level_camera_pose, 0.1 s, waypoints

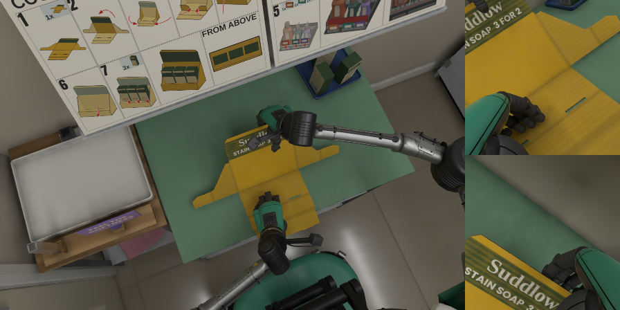R 95 986 316, 1 98 -21, -36 20 91, 55, tips 15 12 125, 21 81 125, 4 82 126, -12 83 122, -28 86 109. L 128 1114 124, 21 98 4, 20 0 -98, 80, tips 15 0 124, 21 -94 126, 4 -95 125, -12 -95 122, -27 -92 108. Base. Camera 1134, 0 97 26, 100 0 0
R524746329501598479464520591055t500500500i500500500m500500500r500500500l500500500 L532779281521598504520500402080t500500500i500500500m500500500r500500500l500500500 B500500500

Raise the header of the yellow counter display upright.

R534739301495600493463505593055i500501500m499499500l500499500 L532780281522598502520498402080t499499501m499501500r500500499l499497498 B500501500
